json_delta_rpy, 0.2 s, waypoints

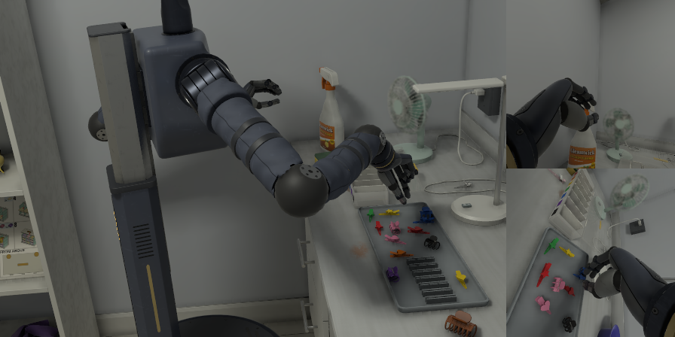R 499 -262 88, 36 -22 -91, 55 84 1, 10, tips 15 35 124, 23 59 126, 6 59 125, -10 41 65, -21 39 59. L 354 242 231, 89 -43 -13, -32 -40 -86, 15, tips 15 -32 124, 21 -62 125, 4 -62 125, -13 -62 121, -28 -64 109. Base. Camera -164 -1438 753, 23 89 -39, 96 -28 -8

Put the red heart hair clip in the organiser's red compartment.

{"right": {"position": {"x": 1.7, "y": -27.5, "z": -1.2}, "rotation": {"roll": -3.2, "pitch": -3.2, "yaw": -2.9}, "index": {"index_x": 0.0, "index_y": -0.8, "index_z": -0.1}, "middle": {"middle_x": 0.0, "middle_y": 0.1, "middle_z": 0.0}, "ring": {"ring_x": 0.0, "ring_y": -0.4, "ring_z": 0.4}, "little": {"little_x": 0.1, "little_y": 0.0, "little_z": 0.3}}, "left": {"position": {"x": 0.1, "y": 0.1, "z": -0.1}, "thumb": {"thumb_x": 0.6, "thumb_y": 0.3, "thumb_z": 0.2}, "middle": {"middle_x": 0.0, "middle_y": -0.1, "middle_z": 0.0}, "little": {"little_x": 0.1, "little_y": -0.1, "little_z": 0.0}}}
